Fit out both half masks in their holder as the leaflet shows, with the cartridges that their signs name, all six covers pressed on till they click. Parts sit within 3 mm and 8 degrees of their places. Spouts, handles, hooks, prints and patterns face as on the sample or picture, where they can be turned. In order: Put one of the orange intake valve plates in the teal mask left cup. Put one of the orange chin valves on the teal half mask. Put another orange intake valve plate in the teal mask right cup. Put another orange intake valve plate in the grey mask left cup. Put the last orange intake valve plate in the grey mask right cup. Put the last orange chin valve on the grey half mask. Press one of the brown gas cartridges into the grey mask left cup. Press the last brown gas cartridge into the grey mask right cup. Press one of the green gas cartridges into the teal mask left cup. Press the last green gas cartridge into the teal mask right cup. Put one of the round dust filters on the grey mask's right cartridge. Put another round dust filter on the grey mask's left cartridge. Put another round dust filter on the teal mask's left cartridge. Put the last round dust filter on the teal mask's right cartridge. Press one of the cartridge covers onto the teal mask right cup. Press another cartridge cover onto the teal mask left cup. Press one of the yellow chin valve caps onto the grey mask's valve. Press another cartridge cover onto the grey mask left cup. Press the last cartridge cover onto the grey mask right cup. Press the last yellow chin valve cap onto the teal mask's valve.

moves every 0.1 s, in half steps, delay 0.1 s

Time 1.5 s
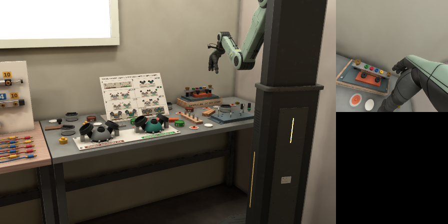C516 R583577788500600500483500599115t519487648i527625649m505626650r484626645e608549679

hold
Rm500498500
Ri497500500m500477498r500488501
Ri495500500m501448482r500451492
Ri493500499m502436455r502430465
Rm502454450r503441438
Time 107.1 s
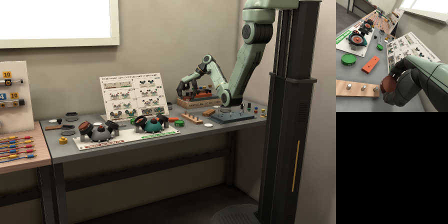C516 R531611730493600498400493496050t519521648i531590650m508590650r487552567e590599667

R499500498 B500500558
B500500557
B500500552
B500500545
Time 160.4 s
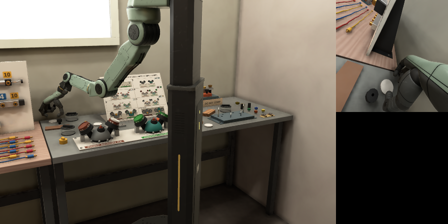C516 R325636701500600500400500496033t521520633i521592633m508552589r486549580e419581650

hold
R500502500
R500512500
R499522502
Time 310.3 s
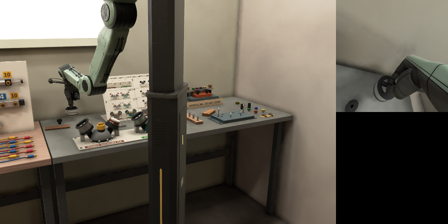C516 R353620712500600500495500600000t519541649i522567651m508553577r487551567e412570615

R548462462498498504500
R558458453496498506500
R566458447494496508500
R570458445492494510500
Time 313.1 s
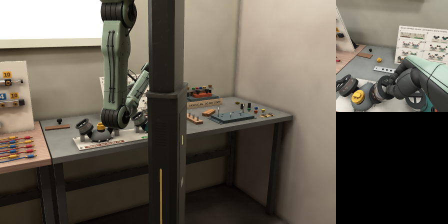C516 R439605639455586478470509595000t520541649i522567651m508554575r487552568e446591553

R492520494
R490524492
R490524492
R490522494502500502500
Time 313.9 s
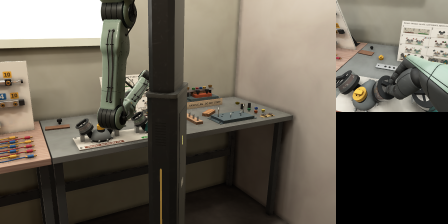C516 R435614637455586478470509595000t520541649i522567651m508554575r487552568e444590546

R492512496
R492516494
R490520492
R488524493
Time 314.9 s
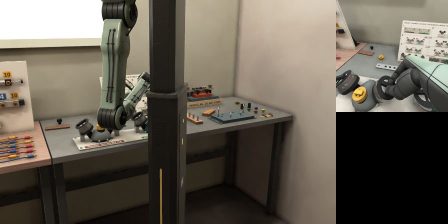C516 R434616637454586479470507595001t520540649i522566651m508554575r487552568e444589545

R498506496
R500500498
R500500498
R500500498
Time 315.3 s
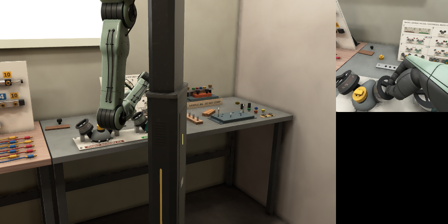C516 R434616637454586478470508595001t520540649i522566651m508554575r487552568e443590545

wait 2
R500500500t500508498i501492497
R500498500t500503499i500497499
Rt500499500i500501500
hold
Rt500499500i500501500
Ri500501500
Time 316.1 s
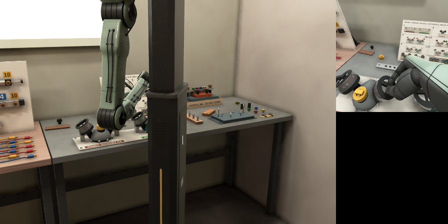C516 R434615637454586478470508595003t520539649i522568651m508554575r487552568e444590545

Rt501497500i500503500
R502496502t500494500i499507500m500499503r500499503
R506488504t500493500i499510499m500499505r500498507
R508478508t500501500i500502500m500499510r500497508
R495470518502498500500t500503500i500500499m500501506r500498507
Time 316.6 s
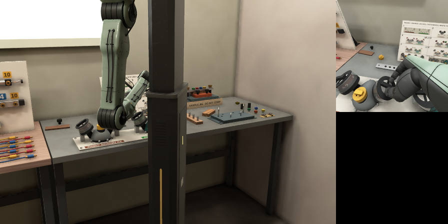C516 R435614637454586478470508595011t520533649i521574651m508553578r487550571e444590546

R477466529504492500500t500504500i500498500m500500503r500499505
R462470536510484500500t500503500m500500503
R452474540516476499500m500500503r500500502
R454480534518470499500
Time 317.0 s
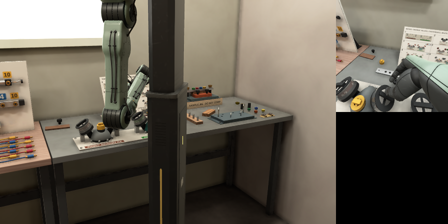C516 R431607643456587479464505593008t520537649i521575650m508552585r487548579e448591553

R459484530520468499500m499500503
R463488526520468499500
R463490526520468497500t499500500m500500502
R463492526518466497500
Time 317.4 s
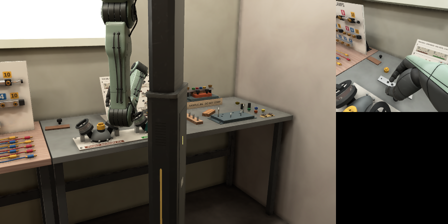C516 R421604650463591481443493582007t520538649i521575650m508552589r487548580e451592562

R463494526516466497500
R465496526516468497500
R465498526516466497500
R463500526516466495500
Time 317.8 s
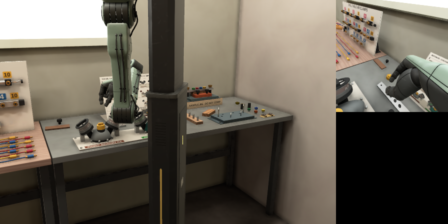C516 R414602656470594485423486563007t519538649i521575650m508553589r487548580e452592573

R463502526516466495500
R465504526514466495500
R465508524512466495500
R465512524512466495500
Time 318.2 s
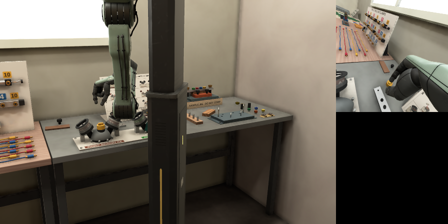C516 R406603662478597489409483538007t519538649i521575650m508553589r487548580e451590584

R465514524512466493500
R467516524512466493500
R467518522510464494500
R469520521510464494500
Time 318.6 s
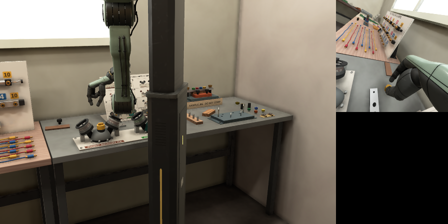C516 R398606668485599492402486510007t519538649i521575650m508553589r487548580e448588595

R469524521510466494500
R471526521508466494500
R471526519508464492500
R467532522508464492500
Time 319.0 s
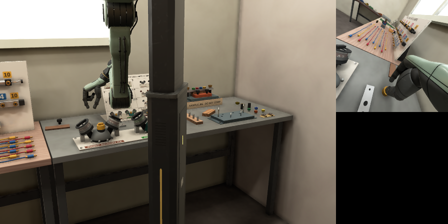C516 R392612672492600495402492482007t519538649i521575650m508553589r487548580e443584606

R465538524508466492500
R465546524506472494500
R469550523504482496500
R479544515502490498500
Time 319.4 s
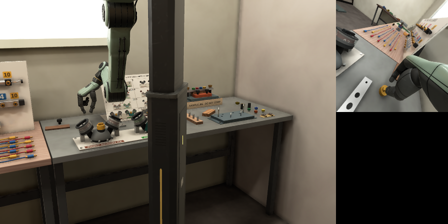C516 R384621678499600499410499457007t519538649i521575650m508553589r487548580e436578615

R490532508
R498516502
hold
hold
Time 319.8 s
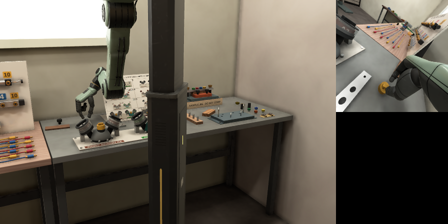C516 R381628680501600499412500453007t519538649i521575650m508553589r487548580e434576618

hold
R498510500
R498522498500502500500
R498528498
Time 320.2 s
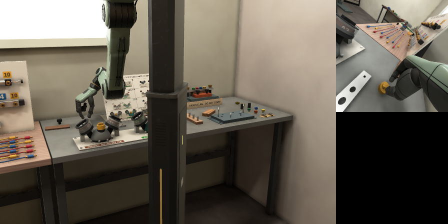C516 R381628680500600500412500453007t519538649i521575650m508553589r487548580e434576618

R498528500t500503500i500497500
R500522500t500506500i500494500
R500514500i500494500
R500508500t500506500i501493500
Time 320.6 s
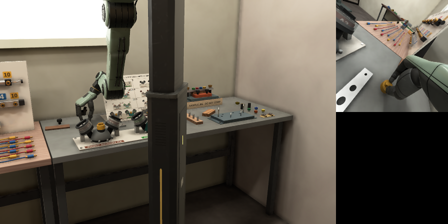C516 R381634680500600500411500454004t519539649i521573651m508553589r487548580e434576618

Rt500503499i500497499
Rt501507498i501494498m500500498r500500498
Rt501509496i501491496m500500496r500500496
Rt501509497
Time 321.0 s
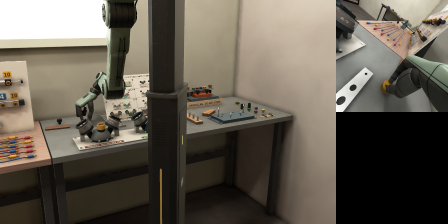C516 R381635680500600500411500454000t519542649i521569651m508553589r487548579e434576618

Rm500500496r500500496
R502498498i501493498m500500496r500500497
R500492498m500500496r500500497
R500480500m500500496r500501497
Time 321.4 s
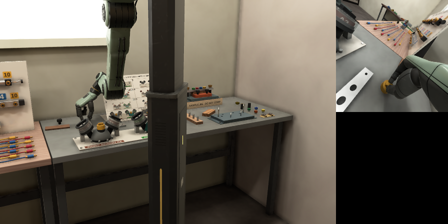C516 R381635680500600500411500454000t519542649i522568650m508553584r487548574e434576618

R500468500
R500466500i501492497m500500496r500501497
R500472500
R500484500m500501497r500501497
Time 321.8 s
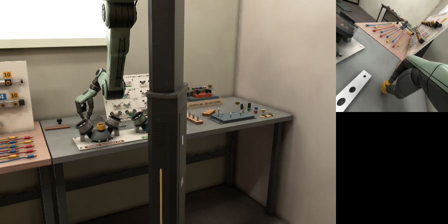C516 R381629680500600500411500454000t519543649i522569650m508553579r487549571e434576618

hold
hold
R508490504m500500499r500502499
R518480509
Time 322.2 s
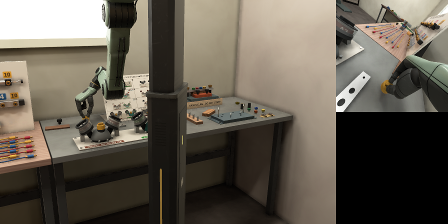C516 R381627680500600500411500454000t519543649i522569650m508554576r487550568e434576618

R539474516500506500500
R557472519500510500500
R575472519500518500500
R583474516500528500500
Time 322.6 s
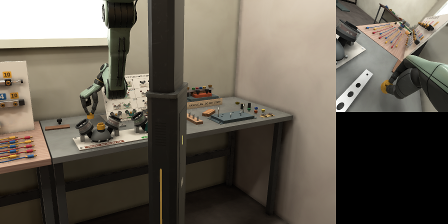C516 R389622683500600500409500458000t519543649i522569650m508554576r487552567e437576619

R578478508500534500500
R572480503500536500500
R566482497500536498500
R564484493500534498500
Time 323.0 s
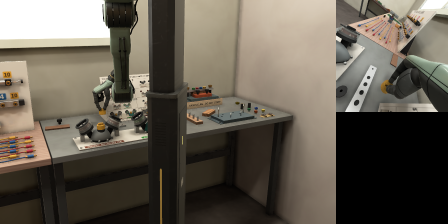C516 R407617685499600500402499481000t519543649i522569650m508554576r487552567e446580613

R562484491500534500500
R564484489500536500500
R563484487500536498500
R561484485500536498500
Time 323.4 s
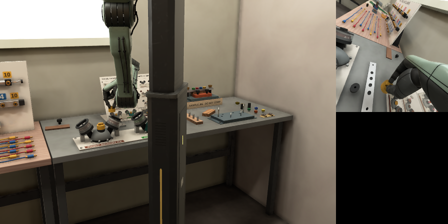C516 R419613684499600501400499505000t519543649i522569650m508554576r487552567e452584605

R561484481500536498500
R561484479498536500500
R561484479498534500500
R561486477500534498500
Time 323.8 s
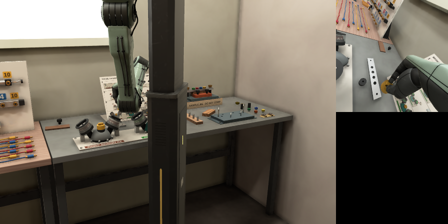C516 R435609680499600500407499536000t519543649i522569650m508554576r487552567e456588596

R559486475500536498500
R559486473500536498500
R559486471500536500500
R557486469500536500500
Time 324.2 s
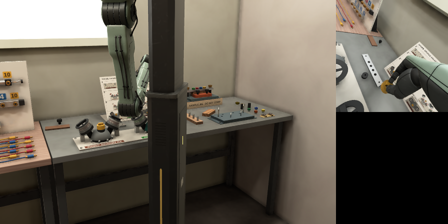C516 R449606674500600501420499561000t519543649i522569650m508554576r487552567e457590587

R557486467498536498500
R557488467498534498500
R556490463500534498500
R558492461500534498500
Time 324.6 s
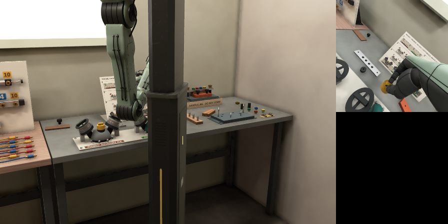C516 R462603667499600500440499580000t519543649i522569650m508554576r487552567e457591578

R566498453498532498500t502509498i501492498
R570506447498528500500
R558522453500520500500
R542538466500512498500
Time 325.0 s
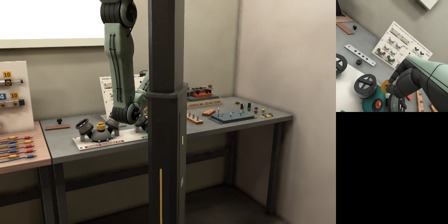C516 R476602657499600501462499592000t520543649i521569650m508554576r487552567e454592570

R523540481
R508534492
R502518500
hold
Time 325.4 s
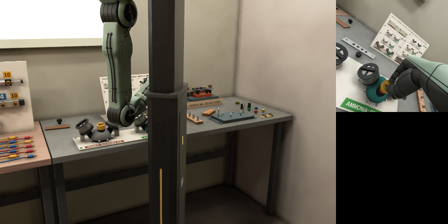C516 R482610652499600501467499594000t520543649i521569651m508554576r487552567e450592564

R500500500
hold
hold
R500508500
R502516500
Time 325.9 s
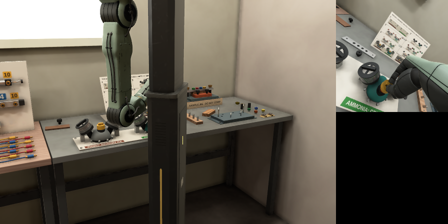C516 R482610652500600501467499594000t520543649i521569651m508554576r487552567e450592564

R502522500
R500524500
R500520500
R500514500
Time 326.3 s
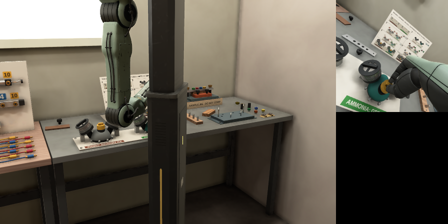C516 R482615652500600501467499594000t520543649i521569651m508554576r487552567e449592562

R500514498
R498516498
R498520498
R498528500498500500500
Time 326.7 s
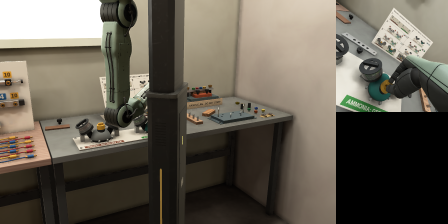C516 R482617652500600501467499594000t520543649i521569650m508554576r487552567e448592561

R498532500
R500534500
hold
hold
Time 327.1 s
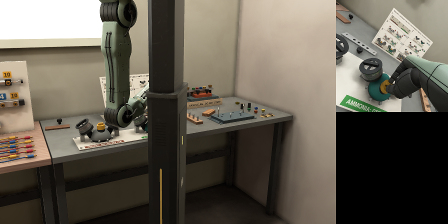C516 R482617652500600501467499594000t520543649i522569650m508554576r487552567e448592561

R498526500
R498516498
R500510498
R498504498
R498502498
